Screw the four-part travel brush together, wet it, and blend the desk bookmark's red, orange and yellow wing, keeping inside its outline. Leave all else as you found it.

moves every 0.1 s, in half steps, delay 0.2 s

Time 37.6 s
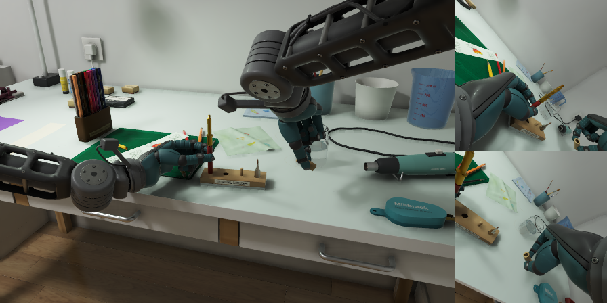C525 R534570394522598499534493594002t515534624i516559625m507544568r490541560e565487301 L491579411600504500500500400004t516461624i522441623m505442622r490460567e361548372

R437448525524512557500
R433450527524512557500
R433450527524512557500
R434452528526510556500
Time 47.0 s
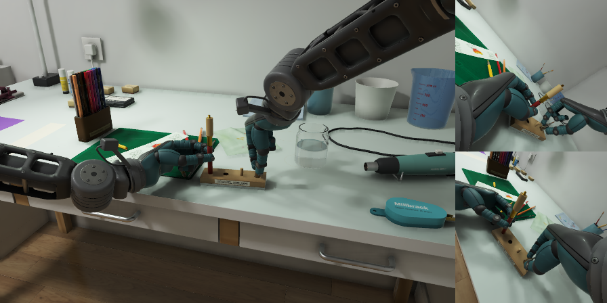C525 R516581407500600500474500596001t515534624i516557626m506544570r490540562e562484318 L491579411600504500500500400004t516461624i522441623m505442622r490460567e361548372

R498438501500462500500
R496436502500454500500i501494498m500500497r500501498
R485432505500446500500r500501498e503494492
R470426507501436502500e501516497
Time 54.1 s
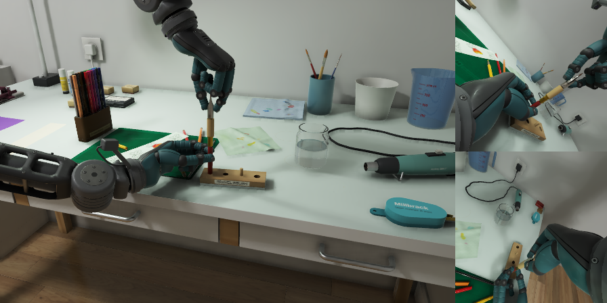C525 R494553413493600500591506458001t515534624i516557625m506544566r490542559e532475362 L491579410600504500500500400004t516461624i522441623m505442622r490460567e361548372

hold
Rt503506498m500500499
Rt501503499i500497499
Rt499500500i500499500m500500501
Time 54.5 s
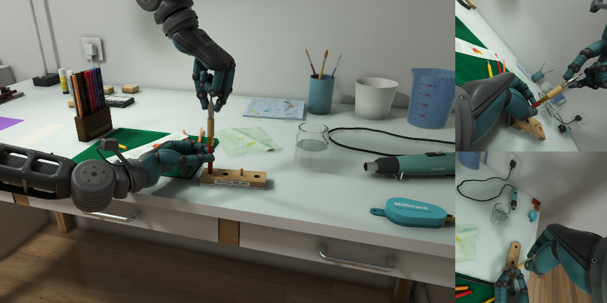C525 R494553413493600500590506457001t515534624i516557625m506544566r490542559e532476362 L491579410600504500500500400004t516461624i522441623m505442622r490460567e361548372

Rt500498500i500502500m500500501
Rt500496500i500505500
Rt500496500
Rt500497500i499504500
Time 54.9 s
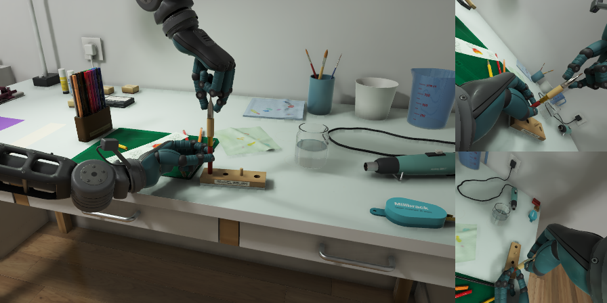C525 R494553413493600500590506457004t515532624i516558625m507544567r490542559e532476362 L491579411600504500500500400004t516461624i522441623m505442622r490460567e361548372

hold
Rt501500500i499503500m500500502r500499502
R500500500500484500500m500499504r500499505
R498500501500458500500r500499505
R499502503501426502500m500499504r500499505e516472486
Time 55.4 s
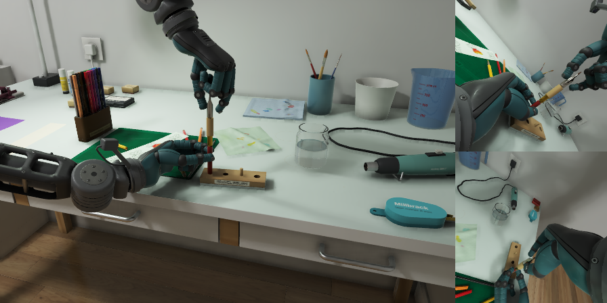C525 R494553413493600500590506458009t515529624i515563625m507544568r490541560e532475362 L491579411600504500500500400004t516461624i522441623m505442622r490460567e361548372

R499502503501398502500m500500502
R499500503501382502500m500500502r500500502
R498500501501376502500m500500502e548472451
R496500502501376502500
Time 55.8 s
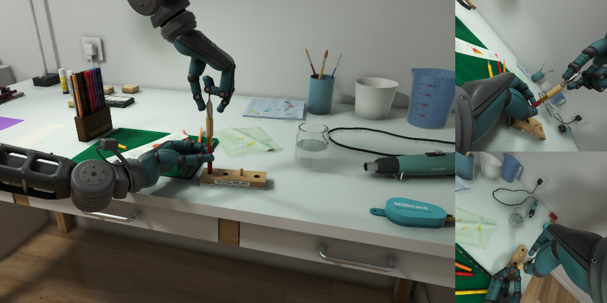C525 R494553413494600497599507512009t515529624i515565625m507543572r490540565e538470357 L491579411600504500500500400004t516461624i522441623m505442622r490460567e361548372

R496500500501376502500m500501502e557476432
R495502498501376502500
R495500498502376504500e550484426
R496500500502384504500
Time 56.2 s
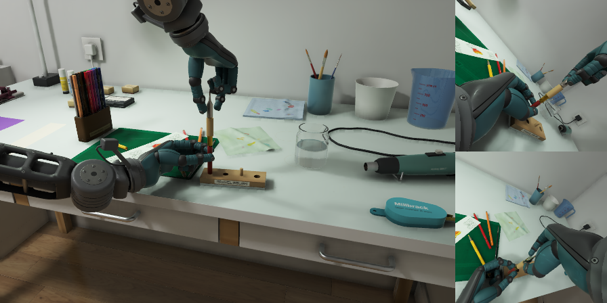C525 R493553413499600493555507583010t515529624i515565625m507543574r490540566e549466344 L491579411600504500500500400004t516461624i522441623m505442622r490460567e361549372

R498498501502398504500e525484453
R497502499501410502500e510468473
R499500498501424502500
R500500500501434502500
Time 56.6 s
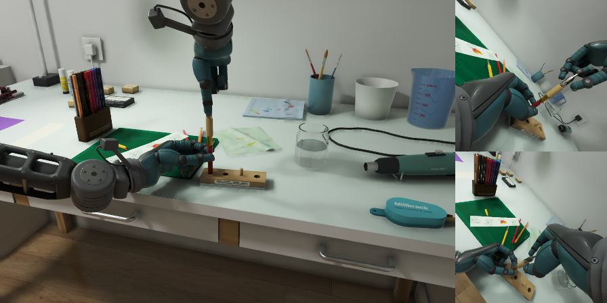C525 R492554413504600494482507598010t515529624i515565625m507544575r490540566e554462335 L491579410600504500500500400004t516461624i522441623m505442622r490460567e361548372

R500500500501442502500
R498498501501444502500e510526493
R498500501501444502500e519560489
R501502497499438503500
